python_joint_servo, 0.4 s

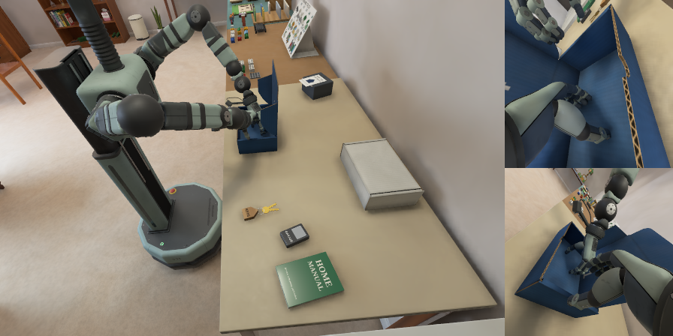R joints 127 43 36 114 3 -12 -88, 484 -89 888, 16 20 -97, 29 93 24, 59, tips 12 4 105, 18 75 105, 3 75 106, -11 76 102. L joints 122 6 21 99 -9 -1 -53, 517 29 794, 1 0 -100, -54 84 -1, 60, tips 12 -2 104, 17 -74 105, 3 -73 105, -11 -76 102. Torso joints 639. Base. Camera 496 -844 1462, -2 69 -72, 99 -7 -9
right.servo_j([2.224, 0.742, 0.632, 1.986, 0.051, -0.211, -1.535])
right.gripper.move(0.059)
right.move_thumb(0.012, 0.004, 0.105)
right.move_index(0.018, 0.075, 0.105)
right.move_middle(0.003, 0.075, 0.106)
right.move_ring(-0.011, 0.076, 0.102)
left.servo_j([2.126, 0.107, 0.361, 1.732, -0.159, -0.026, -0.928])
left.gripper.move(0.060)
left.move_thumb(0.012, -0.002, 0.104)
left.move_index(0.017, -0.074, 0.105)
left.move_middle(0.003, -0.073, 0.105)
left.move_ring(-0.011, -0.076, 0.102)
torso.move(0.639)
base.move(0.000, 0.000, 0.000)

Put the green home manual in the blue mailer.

right.servo_j([2.222, 0.739, 0.634, 1.979, 0.049, -0.219, -1.535])
right.move_thumb(0.012, 0.003, 0.105)
left.servo_j([2.101, 0.110, 0.354, 1.727, -0.166, -0.016, -0.942])
left.gripper.move(0.057)
left.move_thumb(0.012, -0.005, 0.104)
left.move_index(0.017, -0.073, 0.105)
